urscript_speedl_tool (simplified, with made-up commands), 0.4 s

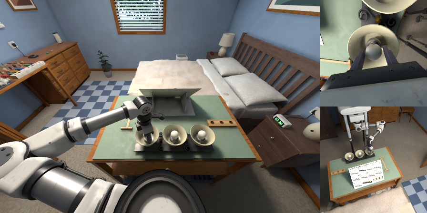R -73 531 314, 0 100 0, 40 -1 -92, 53. Base. Head 0 45. Camera 660, 0 71 71, 100 0 0

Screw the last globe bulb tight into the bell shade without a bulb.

speedl(in_tool([0.000, 0.001, 0.001, 0.00, 0.01, -2.04]), a=5)
rq_move(132)
set_base([0.000, 0.000, 0.000])
set_head([0.00, 0.00])
